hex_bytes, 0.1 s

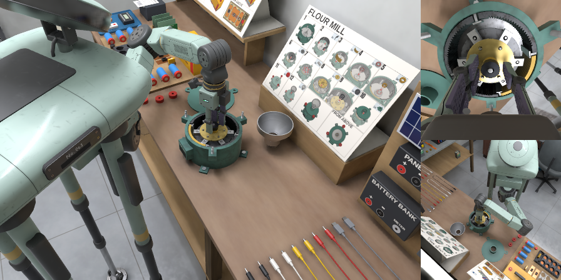R 8 735 793, 0 100 0, -55 0 -84, 40. Base. Camera 1651, 0 71 70, 100 0 0

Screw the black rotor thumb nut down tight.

7F680080480380B556A9B800800800
